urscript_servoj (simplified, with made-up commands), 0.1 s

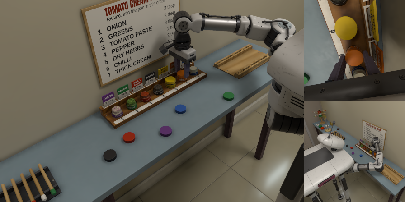R joints 56 102 -76 108 105 -99 144, 699 -4 773, 1 0 -100, 100 0 1, 41. Torso joints 364. Base. Camera 16 618 1379, 65 -43 -63, -61 -79 -8
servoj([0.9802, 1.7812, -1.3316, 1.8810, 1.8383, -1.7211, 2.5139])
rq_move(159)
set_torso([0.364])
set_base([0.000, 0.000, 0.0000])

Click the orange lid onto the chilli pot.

servoj([0.9753, 1.7773, -1.3395, 1.8752, 1.8432, -1.7269, 2.5125])
rq_move(182)
set_torso([0.363])
set_base([0.000, 0.000, 0.0002])
